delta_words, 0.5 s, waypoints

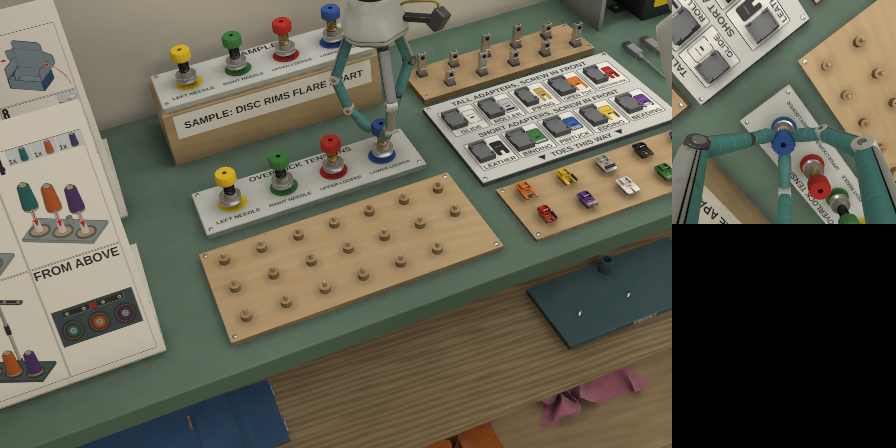R 1 676 875, 0 100 -1, -71 0 -70, 21, tips 0 -18 199, 15 8 199, -14 9 199. Base. Camera 732, -6 70 71, 100 9 0

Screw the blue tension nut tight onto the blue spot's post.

R down 1 away 1 cw 60 close 15t500511497i487493495m512488495 B500500500
